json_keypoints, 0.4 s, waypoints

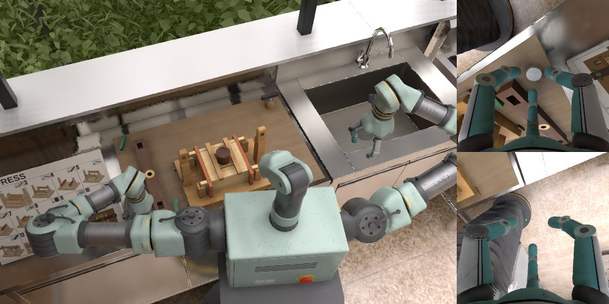R 330 -327 305, 0 1 -100, -55 -83 -1, 59, tips 0 -38 146, 32 18 146, -33 19 146. L 261 404 47, 0 0 -100, -27 96 0, 46, tips 0 31 147, 27 -16 146, -26 -15 147. Base. Camera -394 163 1352, 57 -4 -82, -7 -100 0
{"right": {"points": [329.8, -328.0, 425.4, 352.2, -293.9, 305.8, 308.2, -360.2, 305.1], "thumb": [0.0, -38.1, 146.2], "index": [32.5, 18.4, 146.1], "middle": [-32.9, 18.8, 146.1]}, "left": {"points": [260.9, 404.2, 167.1, 251.8, 435.3, 47.0, 269.6, 372.1, 47.2], "thumb": [0.0, 30.8, 146.9], "index": [26.7, -15.6, 146.4], "middle": [-26.5, -15.4, 146.5]}, "base": [0.0, 0.0, 0.000]}

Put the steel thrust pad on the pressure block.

{"right": {"points": [330.9, -337.1, 428.3, 353.5, -304.8, 308.2, 308.2, -369.9, 308.3], "thumb": [0.0, -37.5, 146.1], "index": [31.7, 17.8, 146.0], "middle": [-32.6, 18.7, 146.0]}, "left": {"points": [261.6, 405.6, 166.8, 252.4, 436.7, 46.7, 270.2, 373.4, 46.9], "index": [26.7, -15.9, 146.6], "middle": [-26.8, -15.6, 146.6]}}
